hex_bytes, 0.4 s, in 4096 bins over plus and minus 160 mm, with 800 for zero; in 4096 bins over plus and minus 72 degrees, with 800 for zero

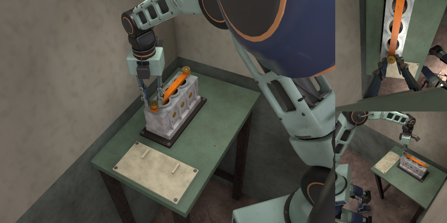R -113 668 717, 0 100 0, 99 0 -16, 29. Base. Camera 1643, -7 71 70, 99 10 0

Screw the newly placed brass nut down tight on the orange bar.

8008008007FD801D49E43800800800
